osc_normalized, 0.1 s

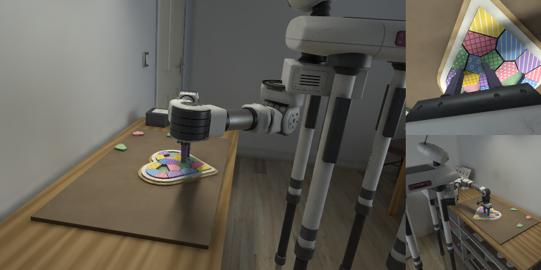R 552 -80 869, 0 0 -100, 0 100 0, 46. Base. Camera 344 952 1332, 13 -93 -33, -98 -16 7

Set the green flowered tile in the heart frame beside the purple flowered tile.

[0.019, -0.040, 0.035, 0.000, -0.001, 0.007, -0.03, 0.000, 0.000, 0.000]
